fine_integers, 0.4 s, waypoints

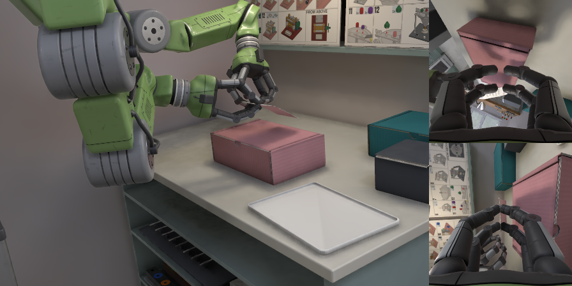R 498 38 1036, 89 -35 -29, -31 0 -95, 0, tips 18 -6 146, 18 5 146, -18 6 145, -18 -6 146. L 573 136 1002, -32 -47 -82, 94 -2 -35, 8, tips 18 12 131, 18 -12 130, -18 -12 131, -18 12 131. Base. Camera -110 -805 1273, 49 82 -29, 84 -53 -12
49811,3750,103637,-13021,16820,-13496,0,1824,-613,14599,1842,546,14611,-1842,556,14520,-1842,-625,14612,57346,13614,100232,19795,21345,-9013,828,1827,1194,13052,1842,-1234,13038,-1842,-1190,13050,-1842,1181,13065,0,0,0

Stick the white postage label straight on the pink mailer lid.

49622,5717,103629,-13051,16858,-13450,0,1824,176,14237,1842,-733,14002,-1842,-399,14081,-1842,576,14112,57355,13651,100230,19793,21343,-9018,812,1826,1159,13046,1842,-1297,13021,-1842,-1240,13043,-1842,1239,13061,-4,7,1
